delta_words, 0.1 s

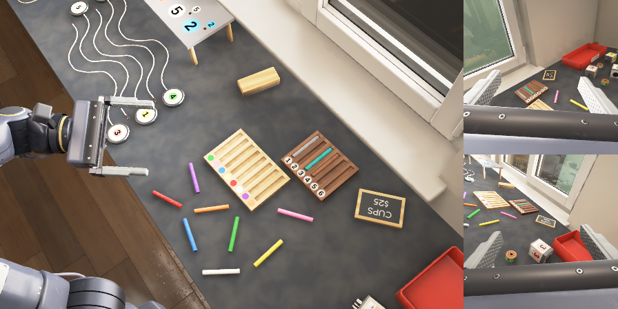R 116 724 -63, 11 18 98, 94 -34 -5, 110. L -226 631 356, 99 14 -4, -7 21 -97, 110. Camera 931, -10 89 44, 99 11 0

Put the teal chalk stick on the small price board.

R right 0 L right 4 down 2 away 1 ccw 1 tipleft 1 close 40
